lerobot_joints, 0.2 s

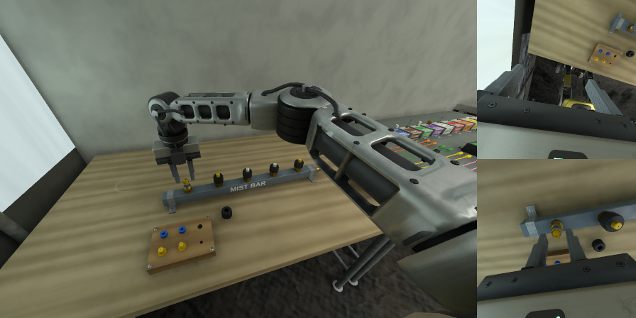R joints 99 5 -100 62 -78 87 -122, 523 -4 99, 0 0 -100, -3 -100 0, 32. L joints -17 137 43 86 135 -106 28, 380 299 373, 0 0 -100, 0 -100 0, 110. Torso joints 375. Base. Head -20 34. Camera 123 -30 416, 77 -28 -57, -34 -94 0
{"right_j1.pos": 98.9, "right_j2.pos": 5.4, "right_j3.pos": -99.6, "right_j4.pos": 62.4, "right_j5.pos": -78.1, "right_j6.pos": 86.5, "right_j7.pos": -122.3, "right_grip.pos": 29, "left_j1.pos": -17.3, "left_j2.pos": 137.0, "left_j3.pos": 42.8, "left_j4.pos": 86.3, "left_j5.pos": 135.1, "left_j6.pos": -105.5, "left_j7.pos": 28.1, "left_grip.pos": 100, "t1.pos": 375.1, "forward.pos": 0.0, "left.pos": 0.0, "turn_left.pos": 0.0, "pan.pos": -20.1, "tilt.pos": 34.5}

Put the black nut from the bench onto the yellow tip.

{"right_j1.pos": 100.8, "right_j2.pos": 7.8, "right_j3.pos": -99.0, "right_j4.pos": 66.1, "right_j5.pos": -77.2, "right_j6.pos": 87.7, "right_j7.pos": -126.3, "right_grip.pos": 44, "left_j1.pos": -17.3, "left_j2.pos": 137.0, "left_j3.pos": 42.8, "left_j4.pos": 86.4, "left_j5.pos": 135.1, "left_j6.pos": -105.5, "left_j7.pos": 28.1, "left_grip.pos": 100, "t1.pos": 375.4, "forward.pos": 0.0, "left.pos": 0.0, "turn_left.pos": 0.0, "pan.pos": -20.1, "tilt.pos": 34.5}
